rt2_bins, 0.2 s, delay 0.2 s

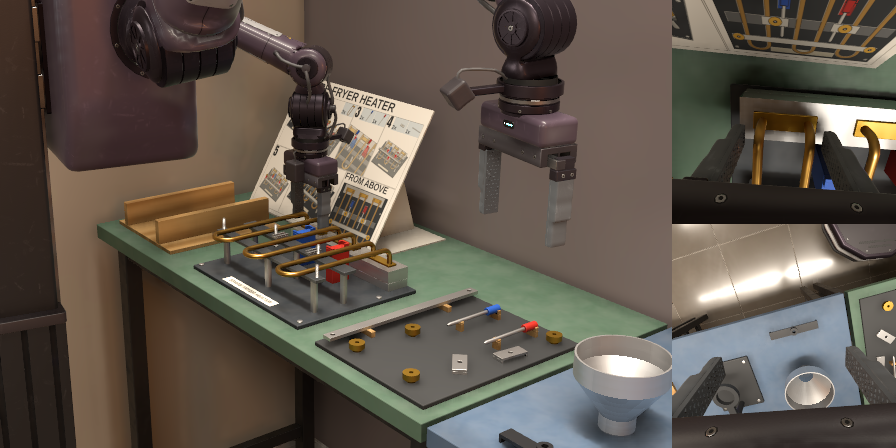R 356 -501 338, 0 0 -100, 0 100 0, 110. L 483 302 74, 0 0 -100, 18 -98 0, 70. Base. Camera -305 -1364 702, 43 84 -33, 89 -45 0

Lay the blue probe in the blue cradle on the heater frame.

0 128 128 128 128 128 128 0 133 127 160 128 127 123 94 128 128 128
